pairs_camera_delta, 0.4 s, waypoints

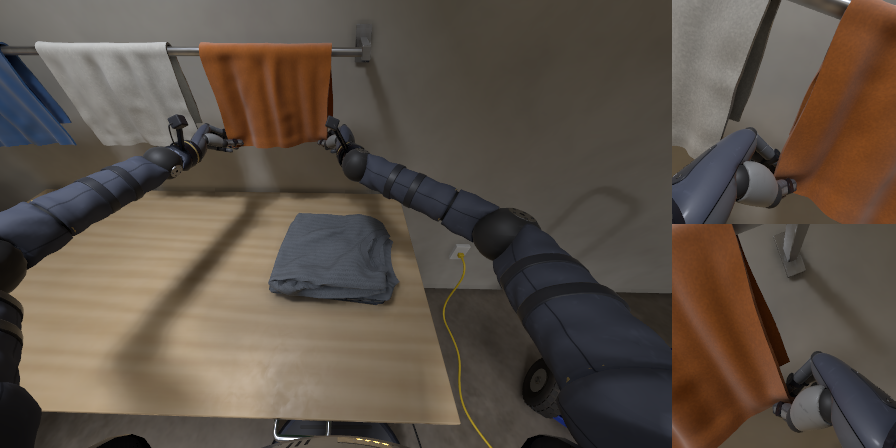R -40 -251 674, -70 -14 70, 51 -78 36, 0, tips 15 39 124, 22 50 126, 6 49 125, -12 47 121, -28 49 109. L -296 -252 673, 72 -12 69, 48 79 -37, 0, tips 16 -37 125, 21 -50 126, 3 -47 126, -12 -47 121, -28 -49 109. Base. Head 0 46. Camera 1395, 0 -70 -72

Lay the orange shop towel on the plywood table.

R: position x=+0 y=+40 z=-151 rotation rx=-4.5 ry=+0.1 rz=+0.0 grip=+1 thumb thumb_x=+5 thumb_y=+33 thumb_z=-17 index index_x=-3 index_y=-21 index_z=-10 middle middle_x=-1 middle_y=-9 middle_z=-5 ring ring_x=+0 ring_y=+0 ring_z=+0 little little_x=+0 little_y=+1 little_z=+0 | L: position x=-5 y=+37 z=-146 rotation rx=-4.0 ry=+0.3 rz=+0.4 thumb thumb_x=+3 thumb_y=-35 thumb_z=-17 index index_x=-2 index_y=+22 index_z=-10 middle middle_x=+1 middle_y=+9 middle_z=-5 ring ring_x=+0 ring_y=+0 ring_z=+0 little little_x=+0 little_y=+0 little_z=+0
